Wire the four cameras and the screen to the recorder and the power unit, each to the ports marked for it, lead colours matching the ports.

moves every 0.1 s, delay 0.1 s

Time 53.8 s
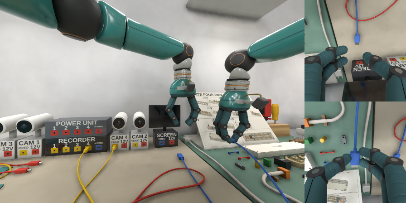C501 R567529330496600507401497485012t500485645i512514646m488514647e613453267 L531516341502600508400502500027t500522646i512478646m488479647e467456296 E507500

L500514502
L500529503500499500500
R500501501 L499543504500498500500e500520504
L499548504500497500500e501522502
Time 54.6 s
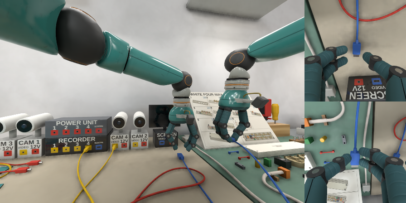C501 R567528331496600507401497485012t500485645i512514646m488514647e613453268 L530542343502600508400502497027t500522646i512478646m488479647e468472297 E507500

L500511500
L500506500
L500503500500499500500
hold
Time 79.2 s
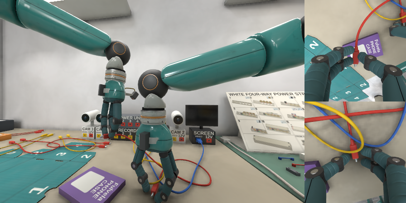C501 R505549306500600496589498455019t500481645i512517647m488518647e574472288 L473521322492600497565503424006t500513645i512490647m488490646e415443288 E507500

R502501508t500499500
R502501505498500501500
R501501502496500502500
R501501501497500502500i500501500
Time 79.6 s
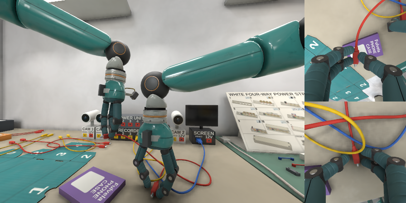C501 R505549308499600493589498455020t500481645i512517646m488518647e574473288 L473521322492600497565503424006t500513645i512490647m488490646e415443288 E507500

hold
hold
Rt500504500i500497500m500496500
R501501501i500496500m500495500
Rt500505500m500495500
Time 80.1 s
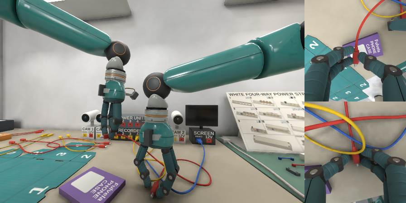C501 R505549308498600492589498455016t500483645i512516646m488516647e575473288 L473521322492600497565503424006t500513645i512490647m488490646e415443288 E507500

Rt500505500i500496500m500495500 L500500501500501500500
Rt500505500i500496500m500495500 L502499504500506500500
R500500500t500502500i500496500m500497500 L504499508500512501500
R500496500i500501500m500498499 L506499511501518501500
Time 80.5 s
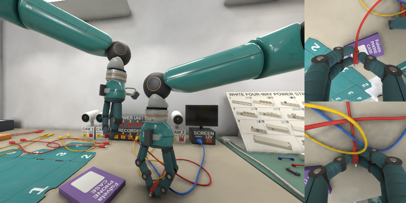C501 R505549309498600492589498455009t500486646i512513647m488513647e575473288 L474520324491600498558503419006t500513645i512490647m488490646e417444289 E507500

R501491500t500509496i500494498m500492497 L507498513501522501500
R502482501500502500500t500517492i500488495m500486494 L506497514501523501500e511500504
R505475503499507500500t500522489i500483493m500482492 L506498513501524501500
R515472510499517501500 L507498514501524500500
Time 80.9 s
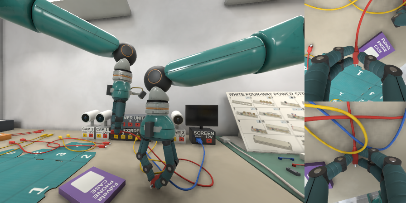C501 R507542309498600492587498451006t500488645i512512646m488511647e576469287 L476519330490599503526506404006t500513645i512490647m488490646e420445291 E507500

R524474516499527501500 L507500514501523500500
R528478519499533501500e523486493 L507499514501523500500
R528486519499534501500e522489492 L507499513501523500500
R528492519499534502500e522494492 L506499514502524501500
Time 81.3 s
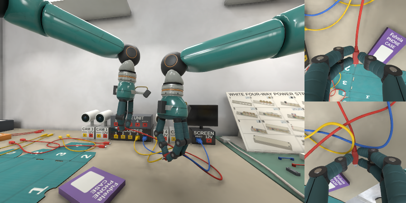C501 R518532317493599493556498417006t500488645i512512646m488511647e586464284 L479519337491599508491507401006t500513645i512490647m488490646e423447292 E507500

R528494519499534502500e521496492 L506498515502524500500
R529497519499534502500e519497492 L506500515501524500500
R528498519500534501500 L506499515501524500500
R528499519500534501500 L507499514501524499500
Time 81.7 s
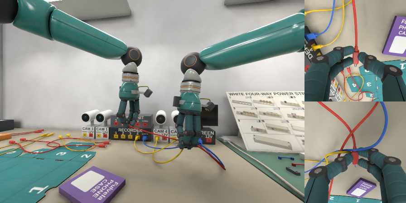C501 R530530326487599498507499400006t500488645i512512646m488511647e595462281 L482518343494599513455509411006t500513645i512490647m488490646e425449294 E507500

R528501519500534502500 L506501514501523499500e504503502
R527502519501533502500 L506500515502523500500
R528502519501534501500 L507500516502524499500
R528503519501534501500e509497495 L506502515501524499500
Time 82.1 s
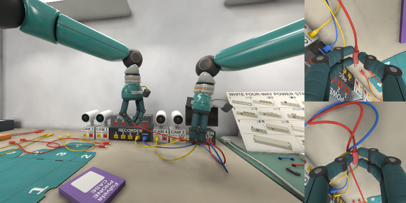C501 R542531335486599506456499410006t500488645i512512646m488511647e601463278 L485518350500599516427511433006t500513645i512490647m488490646e427451295 E507500

R528503519501534501500e507496495 L505502516501524499500
R528504520501534501500e505499497 L506502516501524499500
R528505521501534501500e502501499 L507502516501523499500
R527509521501534501500e500503501 L506506516501523499500
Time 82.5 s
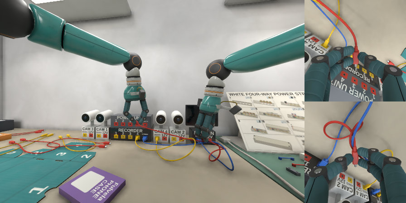C501 R555533344490599514417499444006t500488645i512512646m488511647e604462276 L488519357507598516408513463006t500513645i512490647m488490646e430456297 E507500

R527508523502534500500 L506503519501524498500
R527514524501534500500 L506508519500524499500
R526517525501533500500 L506510519501523499500
R522520523501526500500 L505513517501519498500
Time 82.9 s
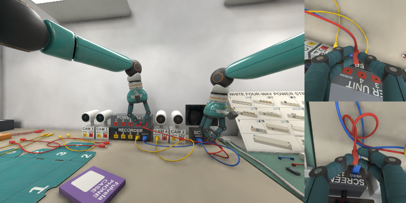C501 R566538355498598519400499493006t500488645i512512646m488511647e601466278 L490522366514598513401514498006t500513645i512490647m488490646e436462299 E507500

R515520518501517500500 L504513515501514499500
R507516512501509500500 L502511510501508500500
R503512507 L502507505500504500500
R501506503500501499500 L500504502500501500500
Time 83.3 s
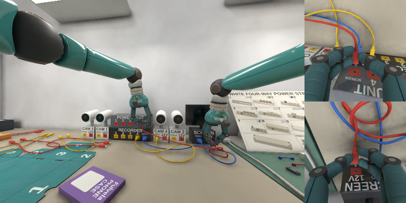C501 R571545361501598520401499510006t500488645i512512646m488511647e597470281 L492526370517598512402515512006t500513645i512490647m488490646e441467300 E507500

R500502501
hold
L500500500
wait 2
R500500502501499500500 L501500502500501500500
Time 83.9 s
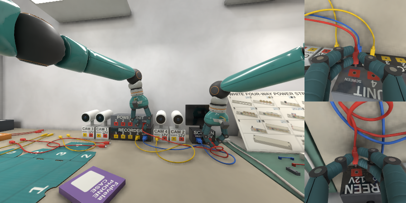C501 R571546361502598520401500511006t500488645i512512646m488511647e595472282 L492527371517598512402515512006t500513645i512490647m488490646e442468300 E507500

R500500505 L501499505
R501501506500499500500 L501499506500502500500
R501500505500498500500 L501499506
R500500505 L501499505500502500500
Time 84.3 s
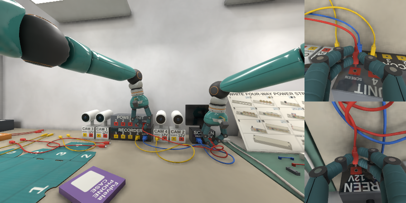C501 R571546363502598520400500509006t500488645i512512646m488511647e594473282 L492527373517598511402515514006t500513645i512490647m488490646e447469300 E507500

R500500506 L501499505
R501500506 L501500505
R501500506 L501500506
R501499506 L501500507
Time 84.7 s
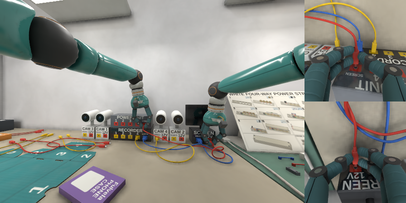C501 R571546365501598520400500508006t500488645i512512646m488511647e591474283 L492527375517598511402515516006t500513645i512490647m488490646e451470300 E507500

R500500507 L501500507
R501501508 L501502506500500499500e532506494
R501500507 Le529505494
R500501501500500500500 L500501501500500501500e489498503
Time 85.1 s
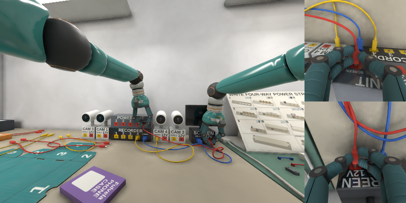C501 R571546367502598520400500508006t500488645i512512646m488511647e588476285 L493526377518598511403516515006t500513645i512490647m488490646e464473299 E507500

L501502501500500501500e477497506
L500502502e491499502
Le500500499
hold
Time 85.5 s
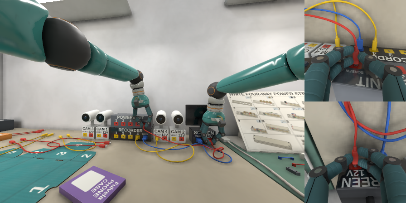C501 R571546367502598520400500508006t500488645i512512646m488511646e589475285 L492526376517598510402515515006t500513645i512490647m488490646e458471300 E507500

hold
L500501501
hold
hold
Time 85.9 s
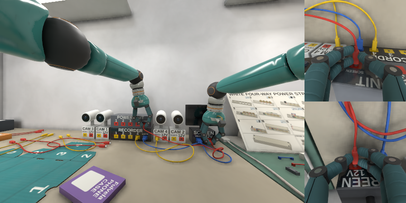C501 R571546367502598520400500508006t500488645i512512646m488511646e589475284 L492526376517598510402515515006t500513645i512490647m488490646e457471300 E507500

hold
L500500501
hold
hold
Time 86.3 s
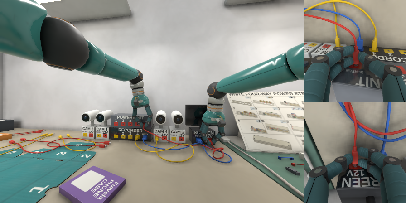C501 R571546367502598520400500508006t500488645i512512646m488511646e589475284 L492526376517598510402515515006t500513645i512490647m488490646e457471300 E507500

hold
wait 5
R501501501501500500500t500511496i500492497m500492497 L500502501t500490496i500510496m500508497
Rt500499500i500499500m500499500 L501503501501500499500t500501500i500501500m500501500
R500500501501500500500t500498500i500501500m500501500 Lt500502500i500499500m500499500
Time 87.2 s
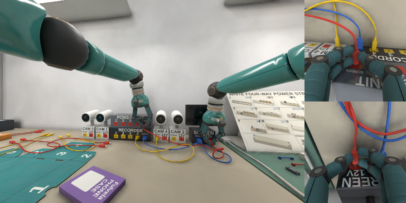C501 R571546367501598521400500508007t500488645i512512646m488512647e589475284 L492526376517598511402516515007t500513645i512490647m488490646e457471300 E507500

R500501501t500497500i500503500m500502500 L500503502501499500500t500502500i500497500m500497500
R501502500502500500500t500497500i500504500m500504500 L499503502504497500500t500503500i500496500m500496500
R502502498503501500500t500497500i500504500m500504500 L498503499506496499500t500504500i500493500m500494500
R501501496503501500500 L497503495508496499500i500495499
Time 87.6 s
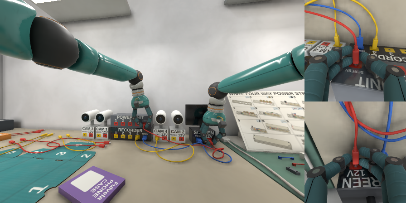C501 R571546367502597523400500508015t500484645i512516647m488515647e592474283 L492527376518597517402516513015t500518645i512485647m488486646e446469300 E507500

R501502496503501500500 L498503495508496499500t500501500
R501502497502501500500 L500501497505497499500m500498500
hold
hold
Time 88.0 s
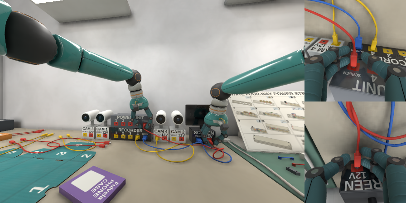C501 R572547366502596526400499510017t500482645i512517647m488517647e596473282 L492528375518595526402516510020t500519645i512482646m488483646e438467300 E507500

hold
R499499500500503499500t500504500i500496500m500495500 L500499500499499500500t500496500i500503500m500504500
R498498499499506499500t500505500i500495500m500494500 L500498501499498500500t500495500i500504500
Rt500505500i500495500m500499499 Lm500505500
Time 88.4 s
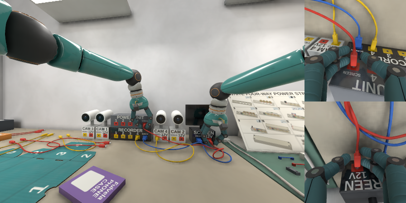C501 R571546365504597526401500514013t500485645i512515647m488515648e595473282 L492527375517595525402516508015t500516645i512484646m488485647e438467300 E507500

Rt500505500i500495500 Lt500495500i500504500m500505500
R502500500498497500500t500505500i500495500m500501499 L499499500498501500500t500495500i500504500m500499500
R502499501497495500500t500505498i500495498m500493498 L498497501496503500500i500504500m500499499
R501499503498497500500t500516491i500486493m500483494 L499498503t500499500i500501500m500503499
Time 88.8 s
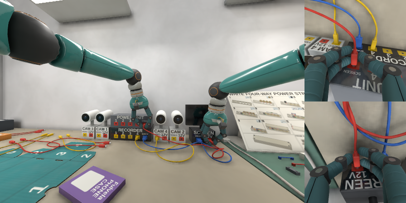C501 R572546365503597523401501511008t500488646i512513648m488515647e593473283 L491526375518596522402516509010t500512646i512486647m488484647e440467300 E507500

R500499505t500526484i500478488m500475489 L501499504499501500500t500489495i500509496m500513496
R501499508t500528482i500476487m500475488 L501500507t500478488i500518492m500521492
R502499511m500476489 L501501510t500471482i500524488m500525488
R503499513501500500500 L500501511t500472482
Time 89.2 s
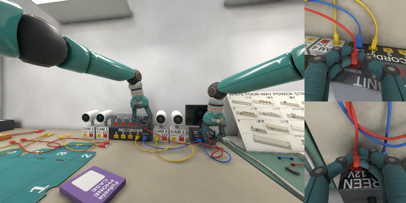C501 R572546367503598522401501510005t500490644i512512646m488513646e591474284 L492526377518596520402516510006t500511645i512487646m488488646e444468301 E507500

R503499512 L500501511i500524488m500524488
R502498511i500477488 Lm500524489
R502498510 Lt500472483i500523489
R502498507 L500500506
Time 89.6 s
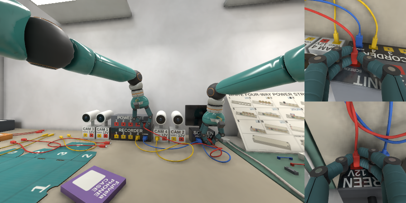C500 R572547368503598521400501510005t500490644i512512646m488513646e588476286 L492526378518596519402516511006t500510645i512487646m488488646e448470301 E507500

R501498503 L499500503
R501498501 L499500501
R501498499 L499500499
L499500499
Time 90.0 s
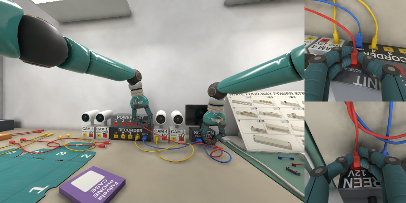C501 R572546367503597522400501510005t500490644i512512646m488513646e591474283 L492526377518596520402516510006t500510645i512487646m488487647e443468300 E507500

hold
hold
R500499499t500514493i500488495m500487495 L499500499t500485493i500512495m500513495
R500498498t500499500i500499500m500499500 L499500498t500501500i500501500m500501500
R499493495500499500500t500498500i500501500m500501500 L498496496t500502500i500499500m500499500
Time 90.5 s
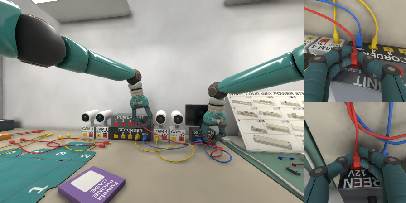C501 R572546367503597523400500510005t500490644i512512646m488513647e592474283 L492526377518596521402516510006t500510645i512487646m488487647e443468300 E507500

R495487491499498500500t500498500i500503500m500503500 L497491493499498501500t500502500i500497500m500498500
R487480487499494500500t500497500i500504500m500503500 L494485488499495501500t500503499i500496499m500497499
R477478484499489501500t500495500i500505500m500503500e508481495 L489482485499491501500t500506500i500496500m500496499e478480496
R467478481498483501500t500494501 L482483481498484502500
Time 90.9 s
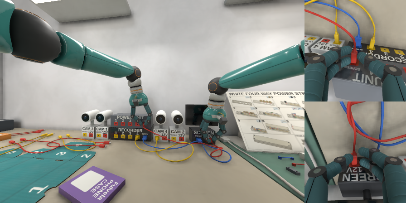C501 R568540362501598522400500503012t500487645i512515647m488517647e596468281 L490522373516596521401516505013t500514645i512484646m488484647e436463299 E507500

R459478480497479500500 L477484478498478502500t500504501m500498500
R454480481497476500500 L475488478497476502500i500499500
R453482482497475500500t500498500i500501500 L474492480496475502500t500502500
R452484482497474499500e483490506 L474494482496474502500t500501500
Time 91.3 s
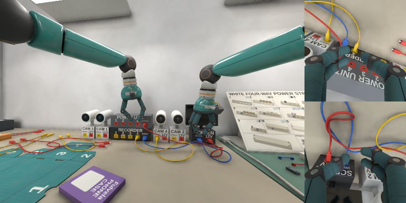C501 R550530354494598518404500470019t500482645i512518646m488518647e593463282 L480516363507598521405513472020t500518645i512482646m488481646e424455296 E507500

R451485483497474499500e478490507 L474496483496474502500e484488492
R450487484497474499500e474494508 L474497483496475501500e485489492
R450487485498474499500 L474498484496475501500e484493492
R450489484498474498500 L474500485496474501500e484495492
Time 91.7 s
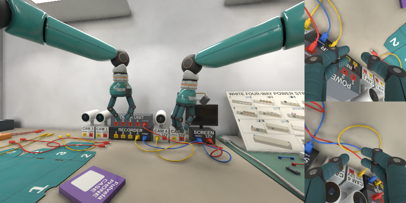C501 R530525347490599511421499439020t500480645i512518646m488518647e585460284 L469514356499599517420509441021t500519645i512482646m488481646e418451293 E507500

R450489485498474498500 L474500486496474500500e484496492
R449490485497473498500 L474500485496474500500e484495491
R450490486498474498500 L475501486496475499500
R459493488499479498500 L479502488497480499500
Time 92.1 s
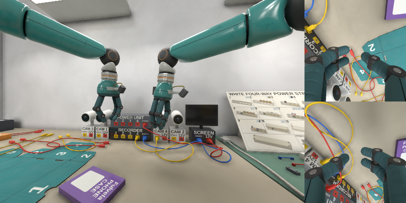C501 R505519338491600502456498410021t500480645i512518646m488518647e564459287 L456515348494599508454504412021t500519645i512482646m488481646e409449288 E507500

R470494492499484499500 L484501491498485499500
R484497496499491500500 L492500496499492500500
L498500499
hold
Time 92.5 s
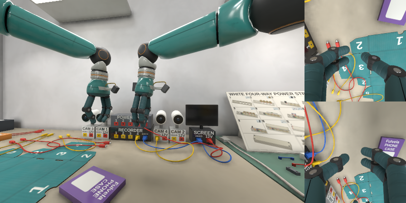C501 R494517335492600499475497403021t500480645i512518646m488518647e556459287 L451515345494600505471503404021t500519645i512482646m488481646e406449286 E507500

R501500500 L500500500500500500500
L500500500
B500501500
B500503501
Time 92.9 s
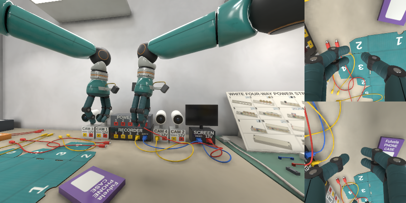C501 R494517335492600499475497403021t500480645i512518646m488518647e556459287 L451515345494600504471502404021t500519645i512482646m488481646e406449286 E507500

B501506503
B501509504
B501511504
B501513505
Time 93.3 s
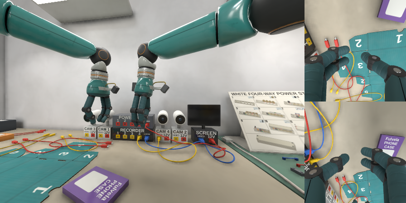C501 R494518335492600499475497403021t500480645i512518646m488518647e556459287 L451515345494600504471502404021t500519645i512482646m488481646e405449286 E507500

B501515506
B501517507
B502519508
B502521509
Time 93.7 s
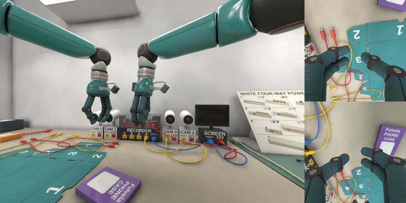C501 R494517335492600499475497403021t500480645i512518646m488518647e555459288 L451515345494600504471502404021t500519645i512482646m488481646e405449286 E507500

B502523510
B502525510
B502527511
B502529512
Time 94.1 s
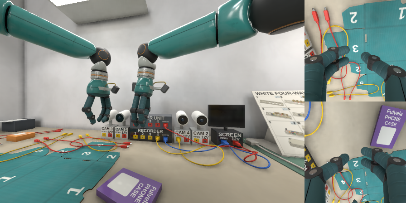C501 R494517335492600499475497403021t500480645i512518646m488518647e554459288 L451515345494600504471502404021t500519645i512482646m488481646e404449286 E507500

B502530512
B502532513
B503533514
B503535514
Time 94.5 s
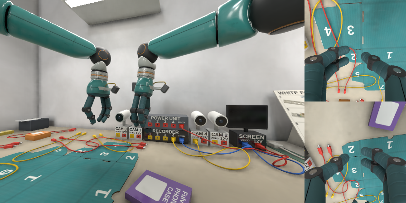C501 R494517335492600499475497403021t500480645i512518646m488518647e554459288 L451515345494600504471502404021t500519645i512482646m488481646e404449286 E507500

B503536514
B503537515
B503537516
B502538516
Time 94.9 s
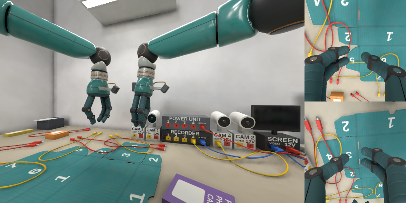C501 R494517335492600499475497403021t500480645i512518646m488518647e554459288 L451515345494600504471502404021t500519645i512482646m488481646e403449286 E507500

B502538516
B503539516
B503540516
B503540516
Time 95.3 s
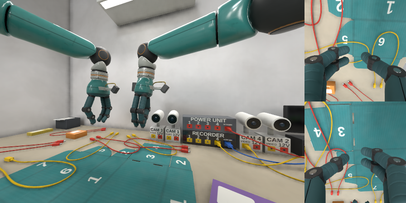C501 R494517335492600499475497403021t500480645i512518646m488518647e554459288 L451515345494600505471503404021t500519645i512482646m488481646e403449286 E507500

B503539516
B503539516
B503539516
B503539516
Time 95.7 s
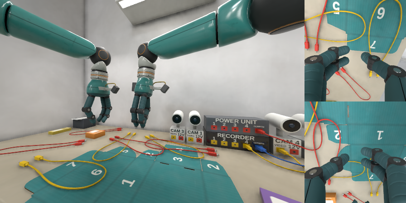C501 R494517335492600499475497403021t500480645i512518646m488518647e554459288 L451515345494600504471502404021t500519645i512482646m488481646e403449286 E507500

B503538516
B503538515
B503536515
B503535514
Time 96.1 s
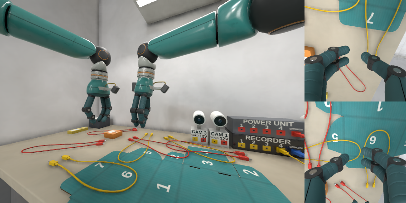C501 R494517335492600499475497403021t500480645i512518646m488518647e556459287 L451515345494600504471502404021t500519645i512482646m488481646e406449286 E507500

B502534514
B502533514
B502532513
B503530512
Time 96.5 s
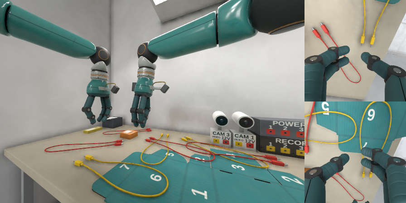C501 R494517335492600499475497403021t500480645i512518646m488518647e554459288 L451515345494600504471502404021t500519645i512482646m488481646e404449286 E507500

B503528512
B502527511
B502525510
B502523510
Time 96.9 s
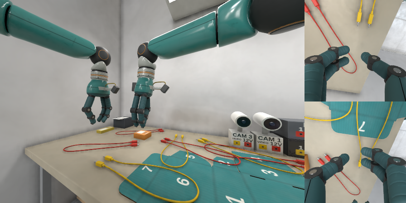C501 R494518335492600499475497403021t500480645i512518646m488518647e555459288 L451515345494600504471502404021t500519645i512482646m488481646e405449286 E507500

B502521509
B501519508
B501517507
B501515506
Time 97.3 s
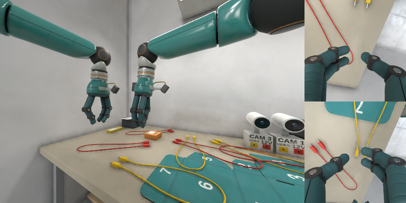C501 R494518335492600499475497403021t500480645i512518646m488518647e555459287 L451515345494600504471502404021t500519645i512482646m488481646e405449286 E507500

B501513505
B501511504
B501508503
B501505502
